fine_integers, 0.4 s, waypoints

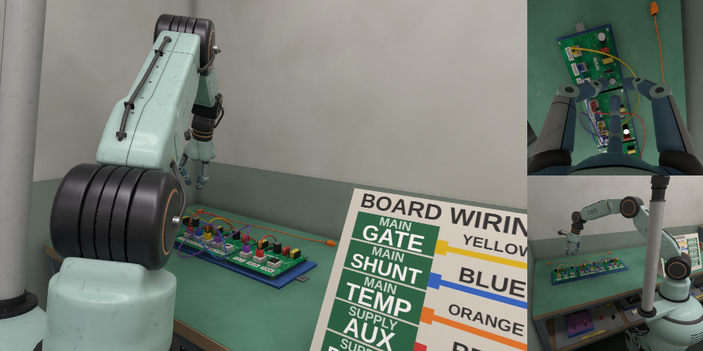R 483 465 163, 10 33 -94, 73 -67 -16, 24, tips 0 -20 147, 18 10 147, -18 10 147. Base. Camera -265 -402 401, 77 61 -19, 63 -78 1
48322,46450,16303,-26280,-11140,-3262,2435,0,-1987,14675,1754,1040,14660,-1753,1014,14656,0,0,0

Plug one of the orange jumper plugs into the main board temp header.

53796,44440,14303,-24967,-5276,-1816,2442,0,-2022,14666,1745,1034,14700,-1747,1060,14660,-39,10,-1
